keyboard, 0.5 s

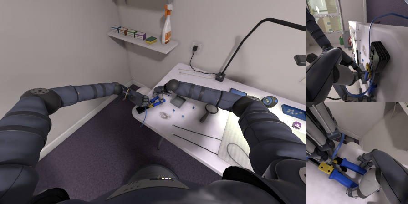R 37 559 470, 0 100 -1, -53 1 85, 73, tips 15 5 124, 21 102 126, 4 85 125, -12 86 122, -26 82 111. L -29 529 417, 74 56 38, -53 13 84, 0, tips 15 -41 124, 17 -53 125, 7 -46 62, -10 -43 56, -22 -42 51. Base. Head -6 52. Camera 1320, 0 78 62, 100 0 0

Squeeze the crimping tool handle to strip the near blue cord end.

R> a1 f1 w1 x29 thumb 2 23 -2 index 0 -12 2 middle 0 -6 -1 ring 0 5 0 little 0 4 0
